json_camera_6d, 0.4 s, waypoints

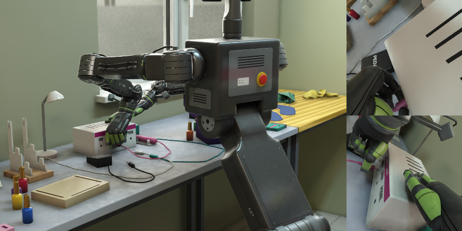R -175 62 2272, -19 98 0, -86 -16 -49, 30, tips 55 104 75, 26 143 97, 4 153 102, -18 145 98, -40 123 86. L -211 124 2122, 13 94 33, 62 -33 71, 1, tips 16 -36 105, 18 -58 108, 6 -46 63, -10 -43 56, -22 -42 51. Base. Camera 573, 0 -98 -20
{"right": {"position": [-0.175, 0.062, 2.272], "rotation": [0.479, 0.093, -0.873, -0.858, -0.162, -0.488], "gripper": 0.030, "thumb": [0.055, 0.104, 0.075], "index": [0.026, 0.143, 0.097], "middle": [0.004, 0.153, 0.102], "ring": [-0.018, 0.145, 0.098], "little": [-0.040, 0.123, 0.086]}, "left": {"position": [-0.211, 0.124, 2.122], "rotation": [-0.773, -0.113, 0.624, 0.622, -0.330, 0.711], "gripper": 0.001, "thumb": [0.016, -0.036, 0.105], "index": [0.018, -0.058, 0.108], "middle": [0.006, -0.046, 0.063], "ring": [-0.010, -0.043, 0.056], "little": [-0.022, -0.042, 0.051]}, "base": [0.000, 0.000, 0.000]}

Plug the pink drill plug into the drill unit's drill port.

{"right": {"position": [-0.167, 0.085, 2.275], "rotation": [0.485, 0.057, -0.872, -0.871, -0.053, -0.488], "gripper": 0.015, "thumb": [0.055, 0.104, 0.075], "index": [0.027, 0.143, 0.097], "middle": [0.006, 0.130, 0.121], "ring": [-0.017, 0.126, 0.114], "little": [-0.040, 0.123, 0.086]}, "left": {"position": [-0.224, 0.121, 2.134], "rotation": [-0.773, -0.117, 0.624, 0.623, -0.332, 0.709], "gripper": 0.000, "thumb": [0.020, -0.050, 0.098], "index": [0.022, -0.043, 0.098], "middle": [0.007, -0.045, 0.064], "ring": [-0.011, -0.042, 0.056], "little": [-0.021, -0.042, 0.051]}, "base": [0.001, 0.000, -0.001]}
